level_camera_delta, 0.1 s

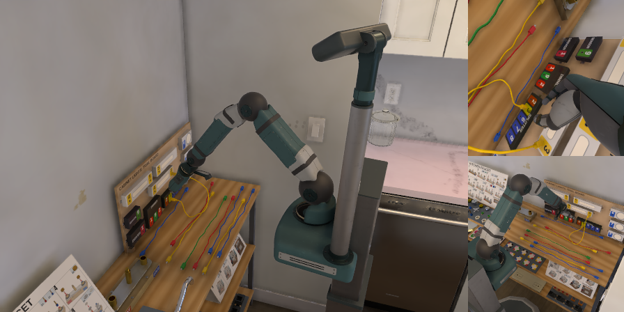R -239 922 1466, -10 64 76, -73 48 -49, 15, tips 15 26 124, 15 68 125, 6 43 74. Camera 1940, 0 47 89, 100 0 0

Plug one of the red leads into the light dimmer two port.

R502510478485522511501t500500500i500500500m500500500
